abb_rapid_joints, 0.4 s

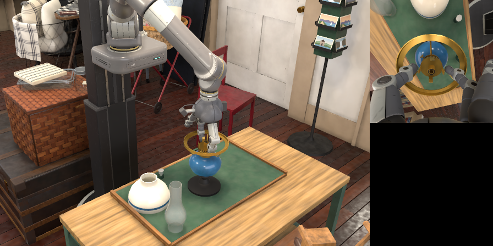R joints 36 52 42 93 -59 60 -150, 649 -66 204, 0 0 -100, -92 40 0, 67, tips 0 -46 176, 30 125 157, 0 44 178, -30 125 157. Torso joints 942. Camera 1496 -932 950, -65 59 -48, 66 75 2
MoveAbsJ [35.8,52.1,42.0,93.5,-58.7,60.1,-149.6], vmax, fine, tool0;
g_MoveTo 67.0;
Set_thumb [0.0,-46.2,175.6];
Set_index [30.3,124.8,156.9];
Set_middle [0.0,44.1,178.0];
Set_ring [-30.3,124.9,156.7];
Set_torso [942.0];

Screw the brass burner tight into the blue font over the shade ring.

MoveAbsJ [35.8,52.1,41.9,93.5,-58.6,60.1,-149.5], vmax, fine, tool0;
g_MoveTo 37.7;
Set_thumb [0.0,-34.1,175.6];
Set_index [30.3,124.8,157.2];
Set_middle [0.0,30.2,177.1];
Set_ring [-30.3,125.0,156.5];
